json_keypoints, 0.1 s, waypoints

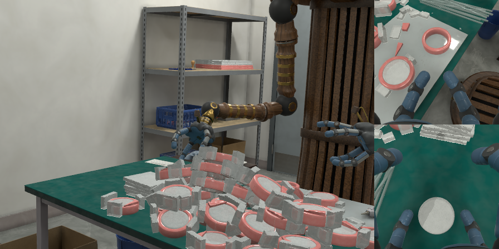R 590 -325 90, 76 28 -58, -14 -81 -57, 141, tips 0 -80 179, 81 0 179, 0 80 179, -79 0 179. L 388 184 158, 47 -70 -53, -38 -71 60, 152, tips 0 142 158, 140 0 160, 0 -30 179, -30 0 179. Camera 2014 884 520, -75 -65 -16, -66 75 4
{"right": {"points": [498.1, -359.0, 159.9, 600.8, -260.4, 135.9, 578.4, -390.2, 44.1], "thumb": [0.0, -80.0, 179.3], "index": [80.8, 0.0, 179.2], "middle": [-0.2, 80.1, 179.0], "ring": [-79.3, 0.1, 179.0]}, "left": {"points": [331.1, 268.0, 221.9, 355.4, 122.7, 210.0, 420.3, 244.3, 106.6], "thumb": [0.0, 141.6, 158.3], "index": [140.1, 0.0, 160.4], "middle": [0.0, -30.3, 179.4], "ring": [-30.3, 0.0, 179.4]}}

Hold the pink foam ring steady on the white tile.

{"right": {"points": [498.0, -358.7, 145.0, 600.8, -260.8, 120.5, 578.3, -389.8, 29.5], "thumb": [0.0, -83.0, 179.3], "index": [77.2, 0.0, 179.1], "middle": [-0.2, 78.1, 179.0], "ring": [-77.3, 0.1, 179.0]}, "left": {"points": [330.9, 267.6, 223.5, 355.1, 122.3, 210.6, 420.1, 244.8, 107.8], "thumb": [0.0, 141.9, 158.2], "index": [140.2, 0.0, 160.4], "middle": [0.0, -30.0, 179.3], "ring": [-30.0, 0.0, 179.3]}}
